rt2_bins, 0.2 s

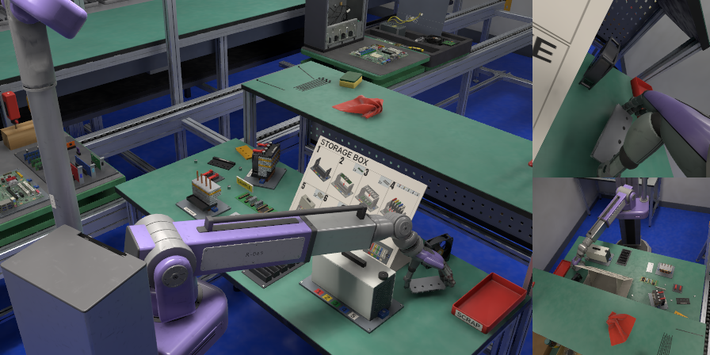R 655 -420 33, -11 -8 -99, 68 -73 -1, 93, tips 15 -9 122, 21 102 119, 4 103 123, -14 111 116, -31 105 96. Base. Camera -684 -743 1165, 72 46 -52, 54 -84 0

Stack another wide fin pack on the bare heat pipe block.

0 128 128 131 128 128 128 31 128 128 128 128 128 128 128 128 128 128 130 127 128 129 127 128 128 128
